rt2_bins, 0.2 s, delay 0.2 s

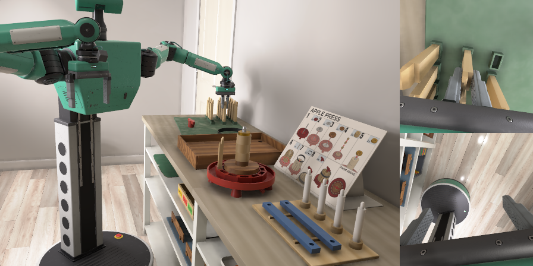R 463 -327 322, 0 0 -100, 0 -100 0, 110. L 133 847 119, 1 1 -100, -65 -76 -1, 15. Base. Camera 1413 -971 530, -61 75 -26, 77 64 5

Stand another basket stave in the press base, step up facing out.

0 128 128 128 128 128 128 0 128 128 134 128 128 128 255 128 128 128
